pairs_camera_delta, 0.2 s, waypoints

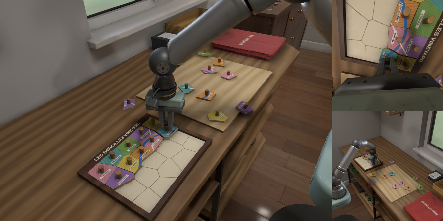R 2 48 798, 5 80 60, -97 -11 23, 13. Camera 555, -4 -80 -60

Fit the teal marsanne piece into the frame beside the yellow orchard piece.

position x=-1 y=+2 z=+4 grip=-13
